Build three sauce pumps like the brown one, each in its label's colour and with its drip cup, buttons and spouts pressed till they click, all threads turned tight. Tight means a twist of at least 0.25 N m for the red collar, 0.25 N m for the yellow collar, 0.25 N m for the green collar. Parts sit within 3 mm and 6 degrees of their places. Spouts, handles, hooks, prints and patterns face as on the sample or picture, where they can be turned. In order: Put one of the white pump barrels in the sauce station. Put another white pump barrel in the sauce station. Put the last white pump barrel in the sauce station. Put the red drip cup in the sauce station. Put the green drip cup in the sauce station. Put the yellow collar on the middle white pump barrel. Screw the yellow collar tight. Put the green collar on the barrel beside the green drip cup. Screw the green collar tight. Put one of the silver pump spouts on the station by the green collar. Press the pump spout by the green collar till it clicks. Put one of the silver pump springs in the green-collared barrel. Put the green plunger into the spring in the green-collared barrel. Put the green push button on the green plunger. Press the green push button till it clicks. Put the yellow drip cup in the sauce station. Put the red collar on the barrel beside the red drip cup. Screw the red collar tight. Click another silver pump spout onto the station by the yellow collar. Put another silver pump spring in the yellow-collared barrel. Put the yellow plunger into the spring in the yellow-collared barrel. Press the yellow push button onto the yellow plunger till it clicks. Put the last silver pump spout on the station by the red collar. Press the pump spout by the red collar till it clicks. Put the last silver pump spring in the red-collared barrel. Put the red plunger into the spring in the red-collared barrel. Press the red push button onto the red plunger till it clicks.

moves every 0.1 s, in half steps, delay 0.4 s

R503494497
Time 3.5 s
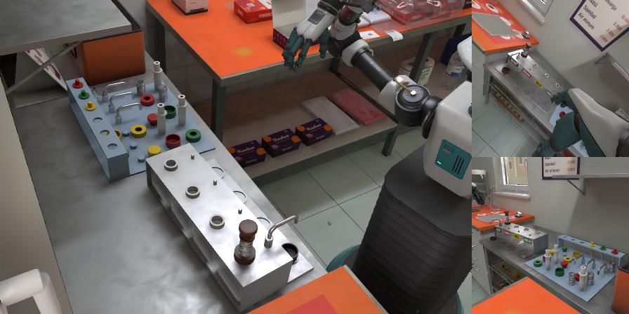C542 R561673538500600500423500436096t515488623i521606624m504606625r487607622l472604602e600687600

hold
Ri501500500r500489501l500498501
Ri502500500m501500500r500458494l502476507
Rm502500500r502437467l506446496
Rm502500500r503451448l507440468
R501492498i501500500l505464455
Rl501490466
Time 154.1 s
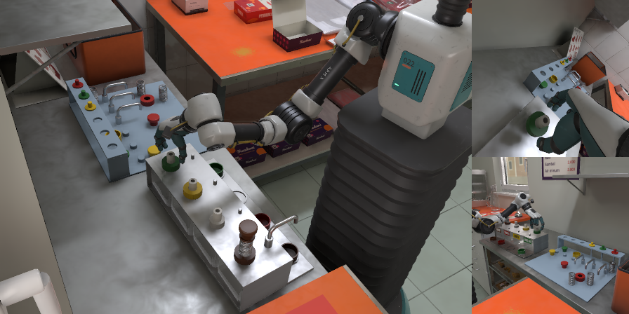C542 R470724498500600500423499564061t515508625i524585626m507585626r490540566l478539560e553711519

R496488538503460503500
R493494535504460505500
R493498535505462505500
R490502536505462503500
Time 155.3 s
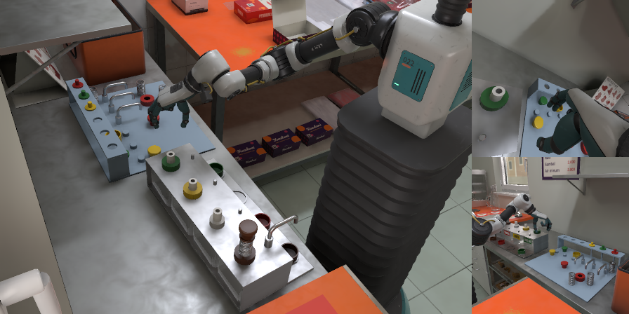C542 R465722525493600505401493485061t515508625i524585626m507585626r490540566l478539560e548690585

hold
hold
hold
hold
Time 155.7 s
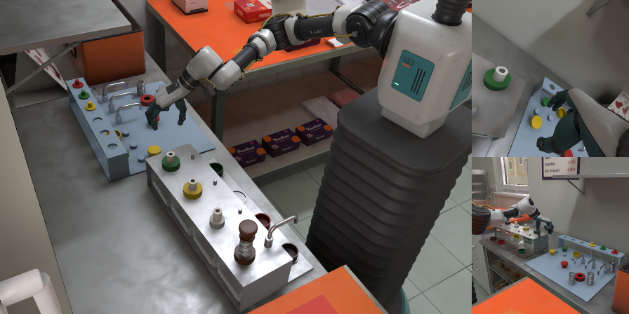C542 R463726529493600505406495466061t515508625i524585626m507585626r490540566l478539560e547677593

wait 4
B500499501
B498496502
R499498498 B496491504
B495486506
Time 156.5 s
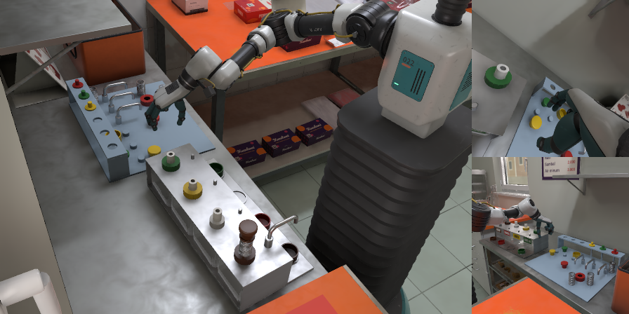C542 R463726529492600504406494465061t515508625i524585626m507585626r490540566l478539560e547677593

B494481509
B492477511
B490472513
B488469514
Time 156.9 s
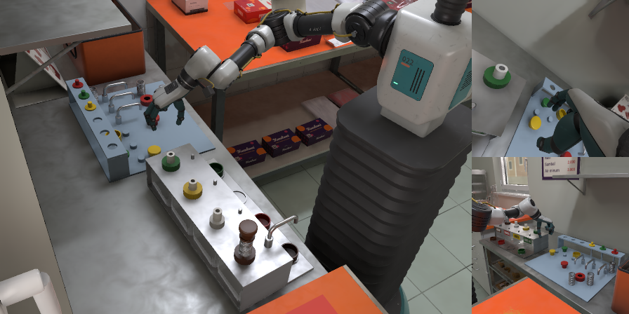C542 R461726530492600504407494464061t515508625i524585626m507585626r490540566l478539560e545677595

B487466516
B487463517
B487461518
B486460519
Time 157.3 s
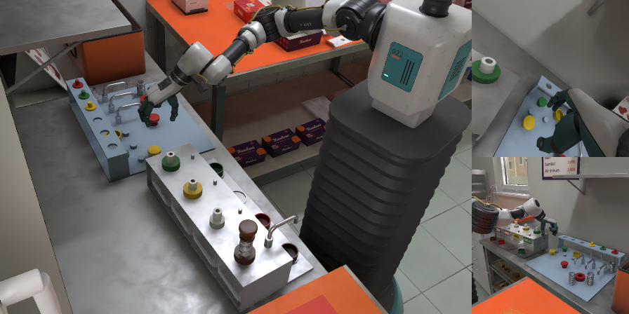C542 R456727535492600504408494461061t515508625i524585626m507585626r490540566l478539560e537677603

B485459519
B485458519
B485457520
B485458520
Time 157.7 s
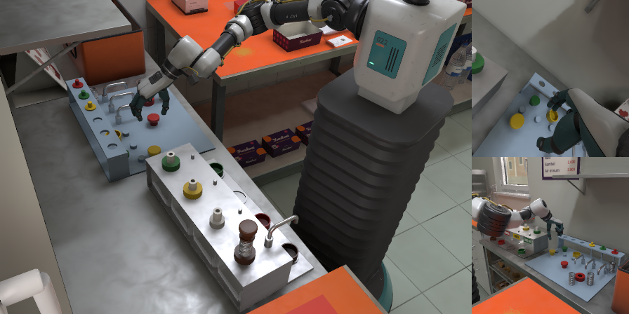C542 R448726542492600504410494456061t515508625i524585626m507585626r490540566l478539560e525677614

B486460519
B487462517
B487464516
B488468515
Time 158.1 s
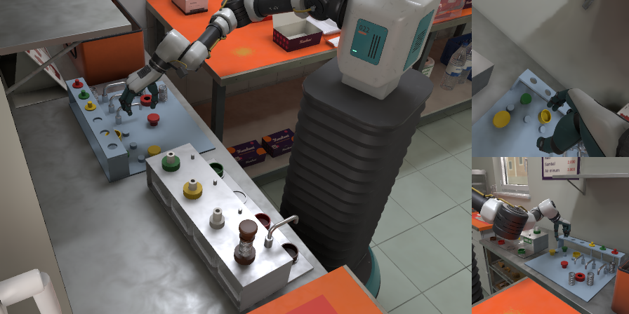C542 R439726549492600503413494451061t515508625i524585626m507585626r490540566l478539560e512677625

B489471514
B491474512
B492478510
B494482508
